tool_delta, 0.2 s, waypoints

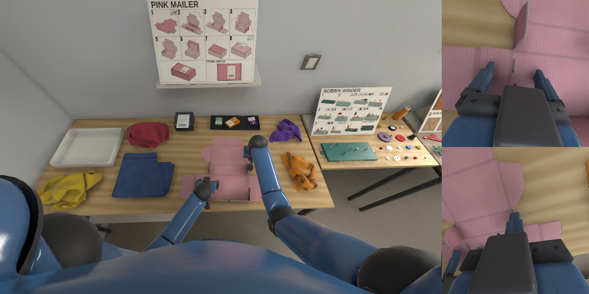R 161 819 474, 2 97 25, 100 1 -10, 0. L -67 898 366, 6 82 57, 100 0 -10, 87. Base. Camera 918, 0 83 55, 100 0 0

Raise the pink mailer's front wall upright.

R510499507500501500501 L486494510501502500499 B500500500
